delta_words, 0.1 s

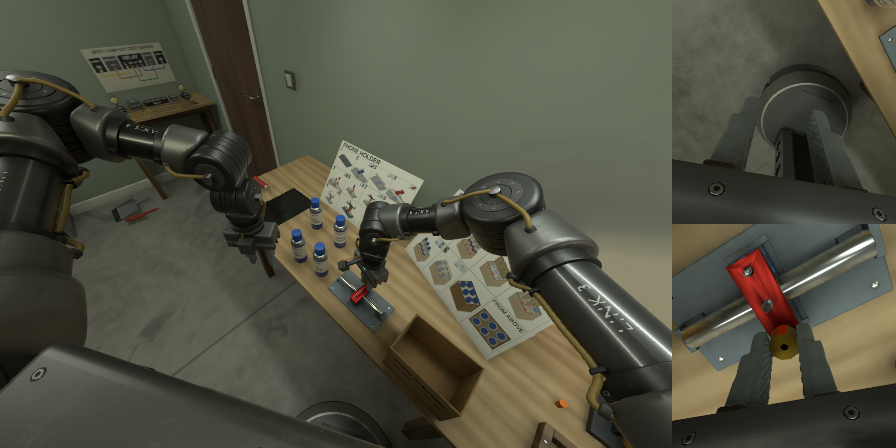R 100 655 376, 0 100 1, -48 0 87, 21. L -191 485 348, 0 100 0, 99 0 -10, 39. Base. Camera 727, 0 71 70, 100 0 0

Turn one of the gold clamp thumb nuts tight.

R right 0 tipaway 0 close 21 B500500500
